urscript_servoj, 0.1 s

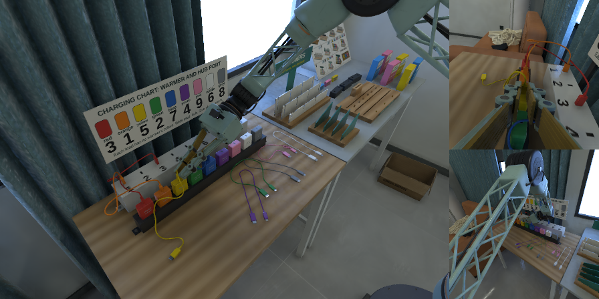R joints -7 57 88 78 63 -140, 900 410 129, 0 88 -48, 100 0 0, 12. Torso joints 90. Camera 370 715 744, 55 -51 -66, -69 -72 -2
servoj([-0.1306, 1.0002, 1.5287, 1.3611, 1.0930, -2.4432])
rq_move(238)
set_torso([0.090])

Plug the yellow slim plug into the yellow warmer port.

servoj([-0.1326, 0.9984, 1.5289, 1.3576, 1.0859, -2.4411])
rq_move(219)
